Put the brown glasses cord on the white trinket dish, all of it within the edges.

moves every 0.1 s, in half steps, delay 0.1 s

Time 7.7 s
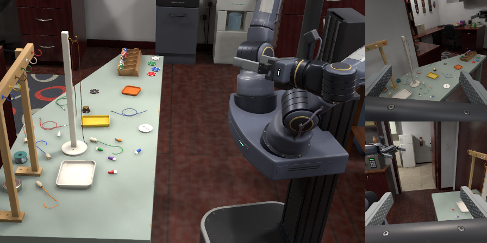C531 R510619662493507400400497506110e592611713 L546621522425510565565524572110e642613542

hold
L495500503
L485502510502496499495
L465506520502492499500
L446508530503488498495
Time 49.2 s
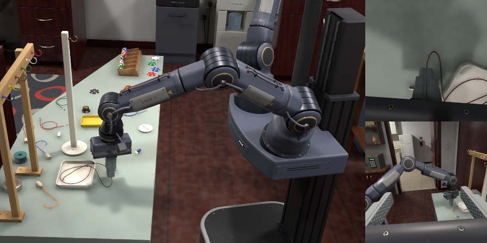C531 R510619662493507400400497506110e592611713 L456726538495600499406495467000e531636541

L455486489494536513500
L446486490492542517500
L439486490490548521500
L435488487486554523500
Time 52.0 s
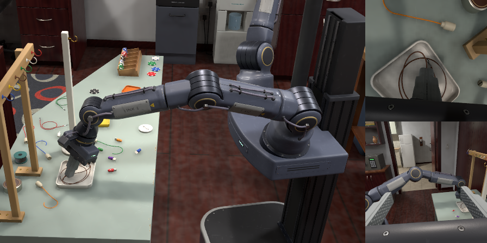C531 R510619662493507400400497506110e592611713 L426729539465594495425475562000e522654543

hold
hold
L502496499
L504492500
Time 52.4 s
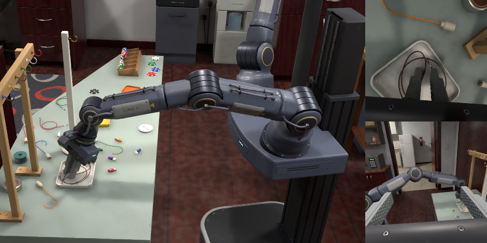C531 R510619662493507400400497506110e592611713 L426729539465594495425475562013e522654543

L504484500
L504474500499500503504
L507466500
L511460502500500500517
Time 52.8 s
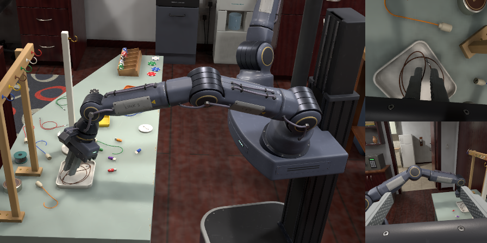C531 R510619662493507400400497506110e592611713 L426725539464593495425475562013e523651542

L520456506
L532458513500500500524
L547458517
L560454523500500500526
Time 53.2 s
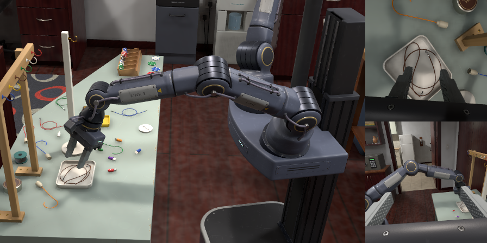C531 R510619662494507400400497506110e592611713 L431716541464593495425475562050e527643542

L569450527
L568452528502500499523
L565452527
L561456525501500497512
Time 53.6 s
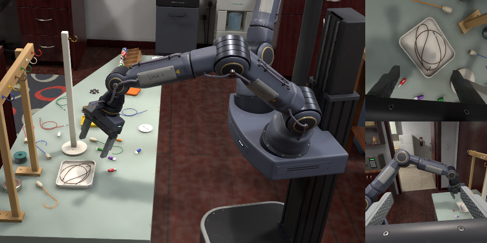C531 R510619662494507400400497506110e592611713 L445706547464593495425474561087e538627541

L552462521
L541470516500500500503
L530480509
L519488507
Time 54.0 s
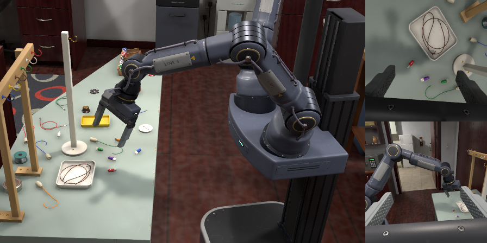C531 R510619662494507400400497506110e592611713 L455699551464593495425474561099e548618541

L509492503
hold
hold
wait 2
L502502499502496499460
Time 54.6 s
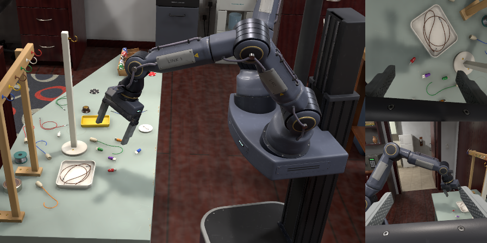C531 R510619662493507400400497506110e592611713 L456698552464593495425475561099e550616541

L502506499502492496460
L502510499504486495460
L502514499504480495460
L501520497506474491460
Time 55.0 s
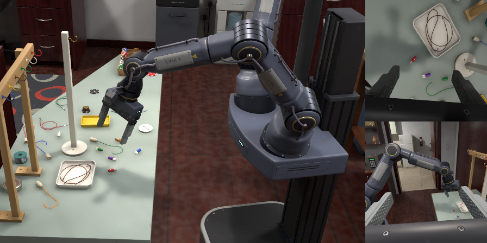C531 R510619662493507400400497506110e592611713 L456699552467594494421475557078e549617542

L501524497507470488460
L501526497507468488460
L502526499506470491460
L502524499508468490465
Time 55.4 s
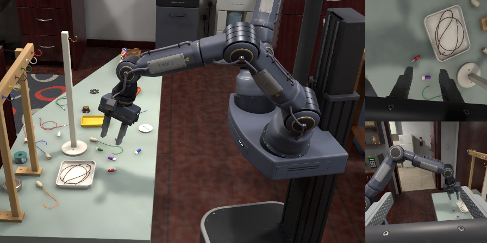C531 R510620662493507400400497506110e592611713 L456704551475597493410480537035e544620544

L501522497508468490500
L501524497508470490500
L502524499506470491500
L502524499507470488500
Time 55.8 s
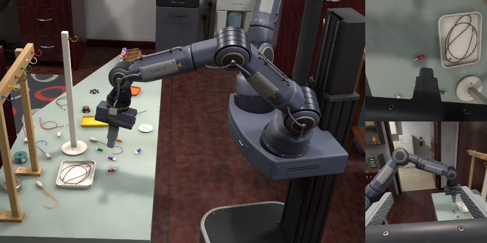C531 R510620662493507400400497506110e592611713 L456710551484599493402485514000e538625546

L500526500507470488500
L499530498508468490500
L502530499508468490500
L502532499508468490500
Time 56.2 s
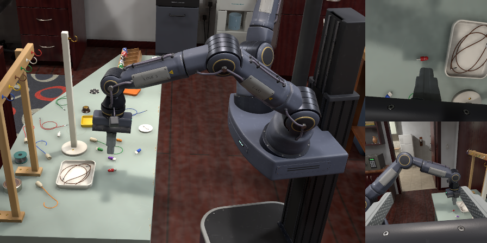C531 R510620662493507400400497506110e592611713 L456716551493600496401493490000e533630548

L500528500506472491500
L502526499504482495500
L502524499
L502522499500500500500
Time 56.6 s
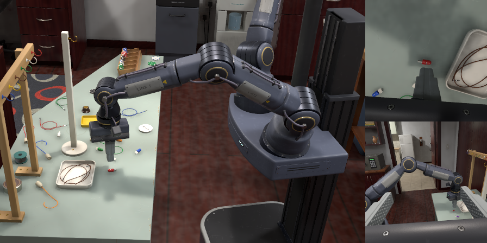C531 R510620662493507400400497506110e592611713 L455722551500600500404500471000e529636548

L502520499
L502516499
L503510501
hold
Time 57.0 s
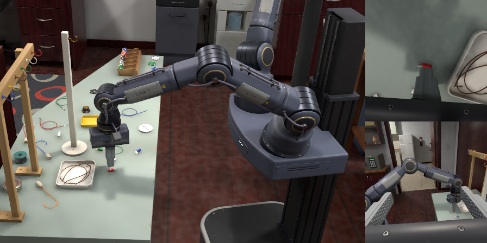C531 R510619662493507400400497506110e592611713 L455727551500600500404500471000e528638548

hold
L502498499
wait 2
L503502498
L502506496
L502506496
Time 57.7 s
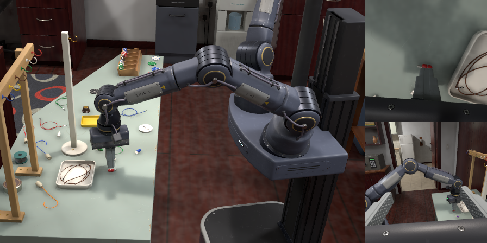C531 R510620662493507400400497506110e592611713 L456728551500600500404500471000e528638548

L502504499
L503502501
hold
L502500499
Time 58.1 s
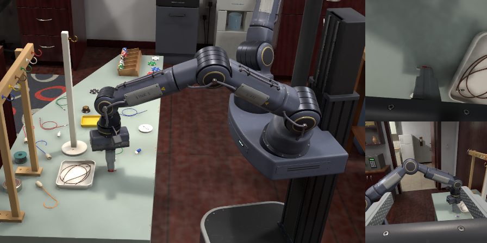C531 R510620662493507400400497506110e592611713 L456729551500600500404500471000e527639548

L502500499
L502502499
hold
hold
L502502499
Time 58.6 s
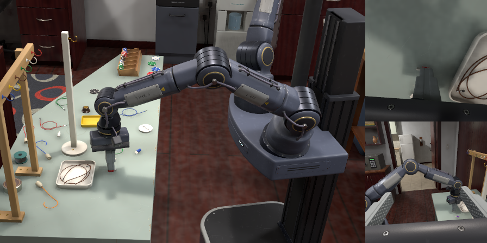C531 R510619662493507400400497506110e592611713 L456730551500600500404500471000e527639548

hold
L502498499
hold
hold
hold
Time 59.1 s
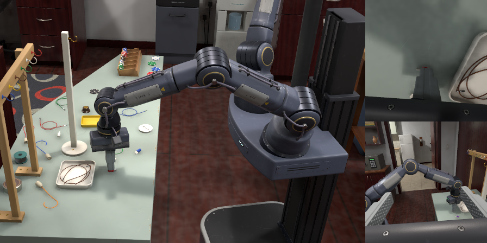C531 R510620662493507400400497506110e592611713 L456730551500600500404500471000e527639548

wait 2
L504498495
L505498492
L505500490
L505500490
L505498490
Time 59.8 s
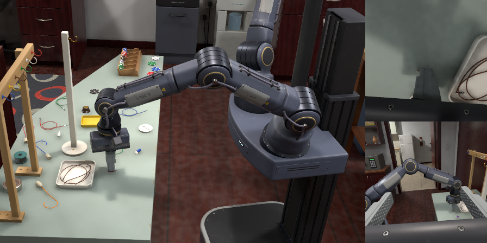C531 R510619662493507400400497506110e592611713 L456730550500600500404500471000e527639547

L505498490
L505500490
L505498492
L504492495
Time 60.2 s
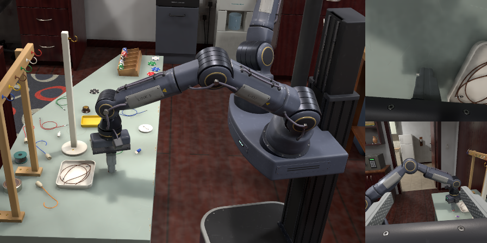C531 R510619662493507400400497506110e592611713 L457730548500600500404500471000e528639546

L502484496501500502516
L503462498498500508500
L509438499496500517540
L522416493496500527540
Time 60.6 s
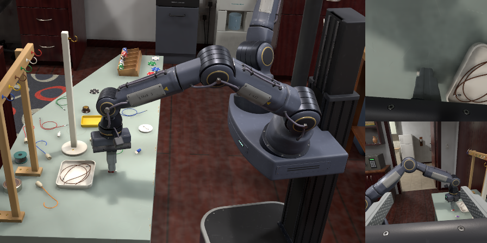C531 R510620662493507400400497506110e592611713 L457726547498600500404498471000e530636545

L532408487496500531540
L536416482496500531540
L531438485497500528540
L518466491498500516540
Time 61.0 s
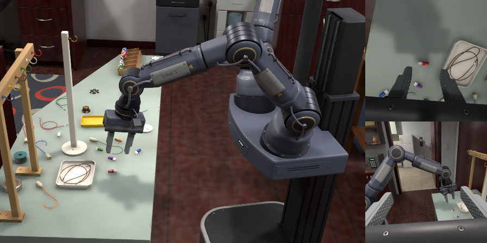C531 R510619662494507400400497506110e592611713 L463708544477597496407477471052e547618543

L508488497499500506533
hold
hold
L500502500501500497460
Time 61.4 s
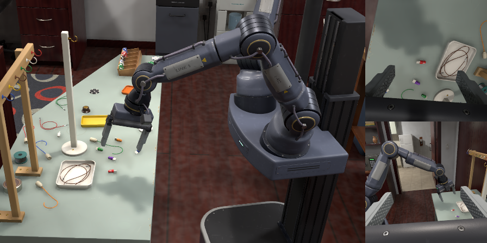C531 R510620662494507400400497506110e592611713 L465704543470595495409470471100e553614542

L497508502501500494460
L491522508502500489460
L486530511502500484460
L481538512501500480460
